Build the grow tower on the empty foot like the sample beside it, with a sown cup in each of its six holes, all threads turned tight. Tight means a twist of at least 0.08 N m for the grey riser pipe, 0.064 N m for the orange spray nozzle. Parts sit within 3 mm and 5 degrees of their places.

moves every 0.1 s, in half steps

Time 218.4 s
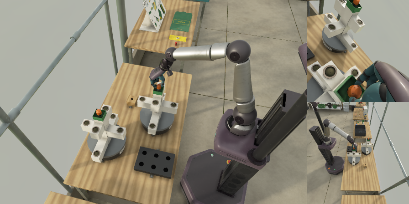C551 R513743474522598499403522506014t515526624i516564625m507545562r490543556l478542551e595646434

R508500504503640501500
R509500503503636501500
R509500503503636501500
R511500502503640501500
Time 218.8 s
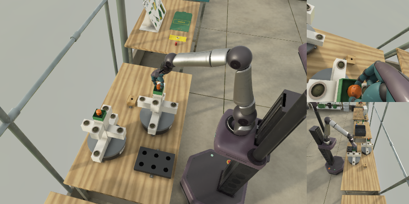C551 R513743475515598484432522570014t516526624i516565626m507545562r490543556l478542551e591645421

R511500502502646499500
R510500501503652498500
R512500499502658496500
R511500498502660496500
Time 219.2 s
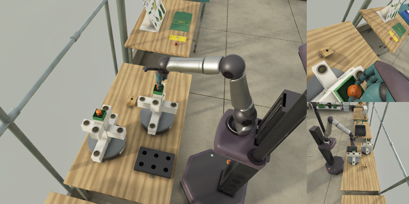C551 R513743475499598478501522598014t516526624i516564625m507545562r490543556l478542551e581648411

R509500496502660496500
R508500494502660499500
R507500493502660499500
R507500493499660498500
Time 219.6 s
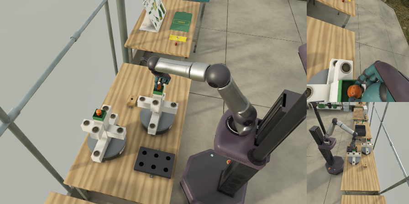C551 R514743475483598487574521563014t516526624i516564625m507545562r490543556l478542551e568657408

R506500491499660498500
R504500492499650498500
R503500493499628498500
R502500496497598499500
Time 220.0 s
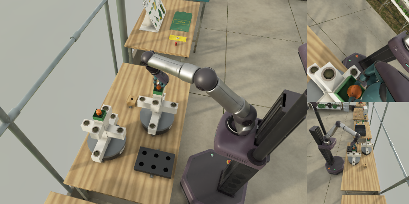C551 R514743474479598503597521490014t516526624i516564625m507545562r490543556l478542551e558666412

R503500498497560499500
hold
hold
hold
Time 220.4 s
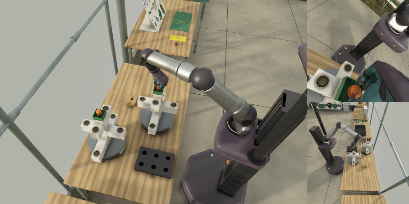C551 R514743474481598507591521465014t516526624i516564625m507545562r490543556l478542551e556668415

hold
hold
R503500501500496500500t501507499i501492498
R503500501500490500500t500501500i500499500
R503500501500470500500t500498500i500502500
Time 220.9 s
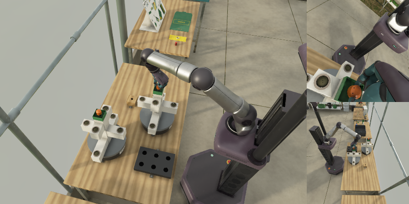C551 R514743474481598507592520466015t515525624i516564626m507545562r490543556l478542551e556668415

R502498503501444502500t500497500i500504500
R503498505500410500500t500495500i500508500m500499502r500499501l500499501
R503498505500382500500t500495500m500499506r500497503
R502498506500364500500t500499500m500498507r500498506l501498505
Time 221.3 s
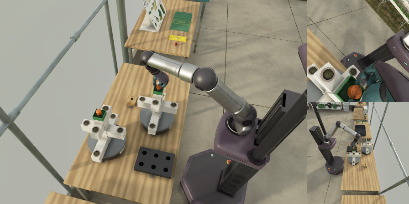C551 R514743474479598499598521503023t515520624i516572626m507544565r490541557l478541551e559665412

R502498506500356500500m500499507l501499504
R499498506500352500500m499500505r500500503l501499506
R499498506502350499500i499500500m499501504r500500502
R498498504502350499500r500500502l500499503
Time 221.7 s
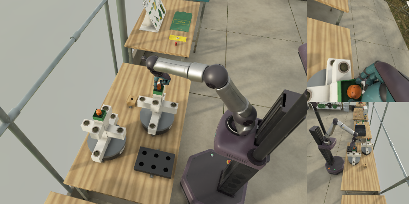C551 R514743475485598484568521570023t516521624i515573626m506543573r490540563l479539558e569656408

R497498502502350499500r500500502
R496498501500350500500r500500502l500500501
R496498501501354502500r500500502
R497498499501372502500
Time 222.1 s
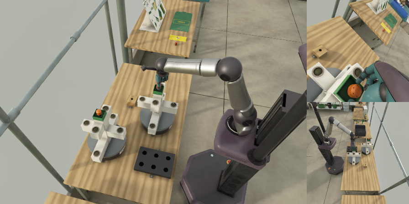C551 R513743475501598478497522598023t516521624i515573626m506544574r490540565l478539559e581648411

R498496501503398501500
R500496500503434501500
R501496502501464502500
R503498501
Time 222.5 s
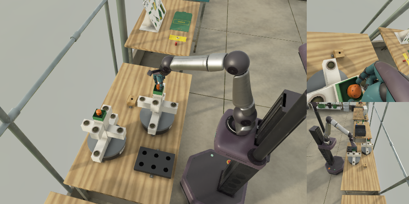C551 R513743475510598482455521587023t516521624i515573626m506544574r490540566l478539559e587646416

hold
hold
hold
Rt499505500i500494500
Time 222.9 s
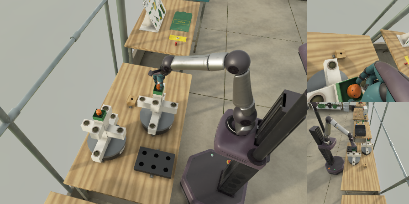C551 R513743475510598482453521586023t516521624i515573626m506544574r490540566l478539559e588645416

hold
Rt500505500i500493500
Rt500504500i500493500
Rt500504500i500493500
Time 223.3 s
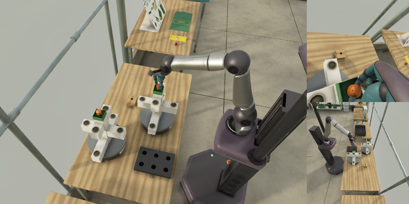C551 R513742475510598482453521586014t515526625i515566627m506544574r490540566l478539559e588645416

Rt501504499i501494498
Rt501510497i502489496m500500497r500501498l501500498
Rt501515496i502485495r500500497
R503498501500504500500i502486496m500500497r500500497l501500497
R504498499500524500500i502486496m500500497r500500497
R504500499500552500500m500500497r500500497l501500498
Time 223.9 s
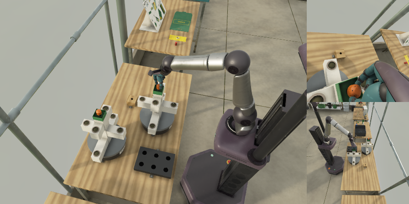C551 R513743475510598482455521587013t515527624i516565625m506544570r490540562l479539556e588645416

R507500500500588500500m500500497r500500497l500500498
R507500500500618500500
R509498499500638500500t502514496m500500497r500501497l500500498
R509500499502648499500
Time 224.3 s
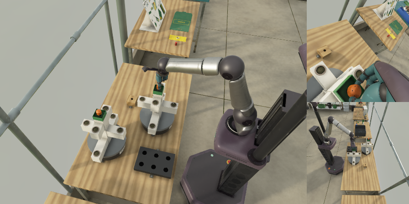C551 R514743475499598479505521598013t515527624i516565625m506544567r490540559l479539554e580649410

R508498497502652499500m500500497r500501498l500501498
R508498497500652500500
R507498496500652500500m500501498r499501498
R507500496500652500500
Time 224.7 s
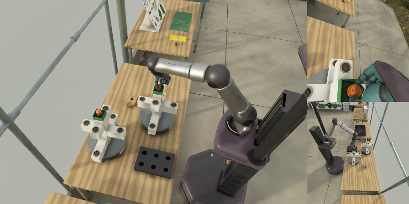C551 R514743474484598486574521564013t515527624i516565625m506544564r490541557l479540552e567657408

R506500494499652498500r499501499l500501499
R504500495497648499500
R504498495498628501500
R503498498498604501500
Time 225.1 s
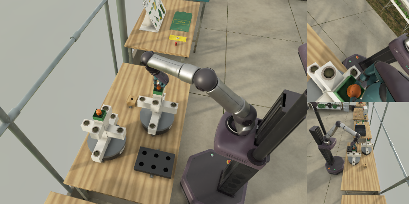C551 R514743474479598502598521493013t512527624i516565625m506545563r490542556l478541551e558666412

R504498499498566501500
R504498502498536501500t507514497r500501500
hold
hold
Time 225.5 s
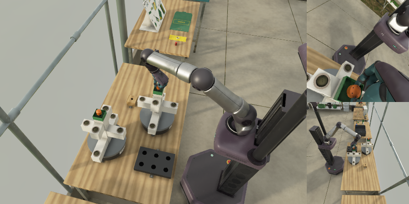C551 R514743474481598507592521466013t511527624i516564625m506545563r490543556l478541551e556668414

Rt509515496
hold
Rt507511498i500491498
Rt502504499i500497499
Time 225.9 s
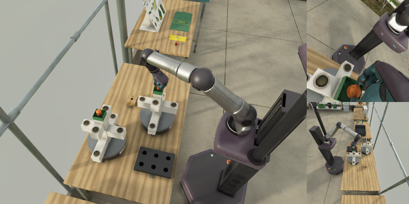C551 R514743474481598507592521466013t511526624i516564625m506545563r490543556l478541551e556668415

Rt499499500i500501500
Rt500497500i501503500
Rt501495500i501505500
Rt503486500i500515500m500499505r500499502l500499501
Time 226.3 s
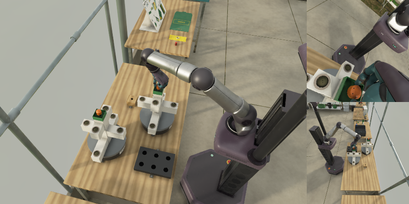C551 R514743474481598507591521465020t511522624i517569625m506545563r490543556l478541551e556668415

Rt503489500i499513500m500500506r500498506l501498505
Rt503494500m500500506r500499504l500499504
Ri499502500m500500506
Rm500499505r500500502l500500502
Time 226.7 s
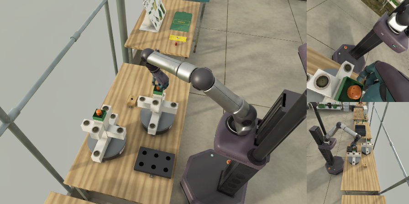C551 R514743474480598507591521465034t514513624i515580625m506544572r490541561l478540555e556668415

hold
Rm500500502r500500502
R503494501t501500500m500500501r500500502l501500502
R503480501r500500502
R503462501r500500502
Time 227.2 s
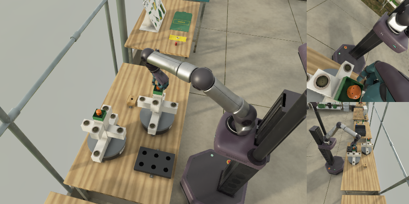C551 R514742474480598507591521465034t515513624i515580625m506544574r490541564l479539558e557668415

R506442501l500500501
R512426499r500499501
R533418492r500499501
R558416486
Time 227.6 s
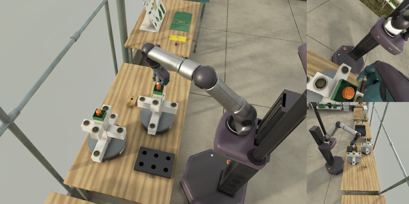C551 R515732474480598507591521465034t515513624i515580625m506544574r490540566l478539559e560665415

R579424481
R585432479
R574448482
R558462486
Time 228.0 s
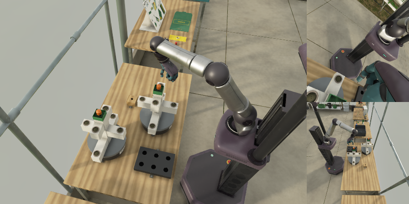C551 R527721471480598507591521465034t515513624i515580625m506544574r490540566l478539559e570655410

R536478493
R519488497
hold
hold
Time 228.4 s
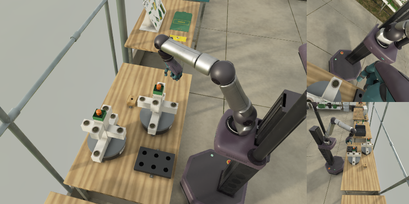C551 R531719470480598507591521465034t515513624i515580625m506544574r490540566l478539559e573653409

hold
hold
hold
R504500502
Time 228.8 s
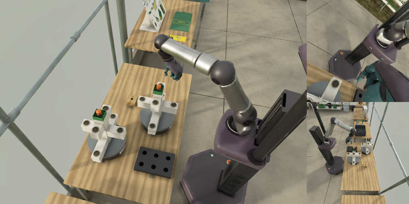C551 R531719470480598507591521465034t515513624i515580625m506544574r490540566l478539559e573653409

hold
hold
hold
hold
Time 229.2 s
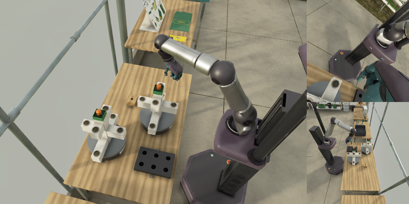C551 R531719470480598507591521465034t515513624i515580625m506544574r490540566l478539559e573653409

done
